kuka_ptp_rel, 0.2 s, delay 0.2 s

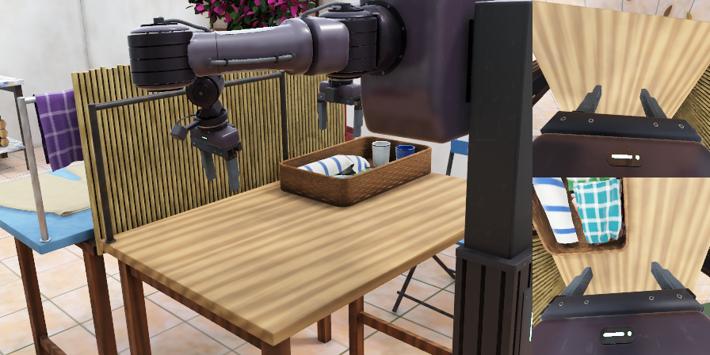R joints 114 45 -117 112 -73 9 64, 456 -197 223, 5 1 -100, -100 -1 -5, 108. L joints 93 72 -96 124 -76 2 51, 402 246 203, 8 -18 -98, 100 0 8, 70. Torso joints 794. Camera -588 998 583, 72 -63 -29, -67 -74 -5

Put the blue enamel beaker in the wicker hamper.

R: PTP_REL {A1 -1.46, A2 -2.26, A3 2.40, A4 2.60, A5 1.34, A6 -1.51, A7 4.93}
R: GRIP(107.8)
